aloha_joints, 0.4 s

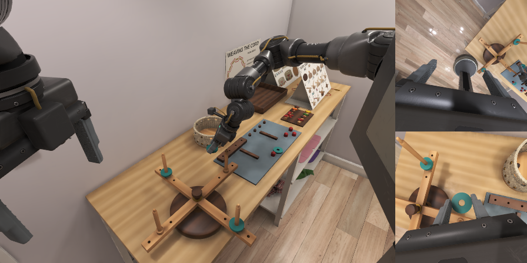R joints 76 50 -100 116 -59 -44 -32, 527 -307 991, 50 -2 -87, -3 -100 0, 45. L joints 134 14 -131 74 -78 48 139, 587 235 1352, 0 0 -100, 0 -100 0, 110. Torso joints 894. Camera 367 357 1552, 25 -78 -58, -96 -28 -5
[2.338, 0.252, -2.285, 1.293, -1.357, 0.833, 2.427, 1.00, 1.323, 0.871, -1.739, 2.029, -1.038, -0.769, -0.558, 0.41, 0.894]

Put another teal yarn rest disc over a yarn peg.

[2.337, 0.254, -2.283, 1.295, -1.356, 0.830, 2.429, 1.00, 1.387, 0.603, -1.728, 1.959, -1.180, -0.732, -0.412, 0.33, 0.894]
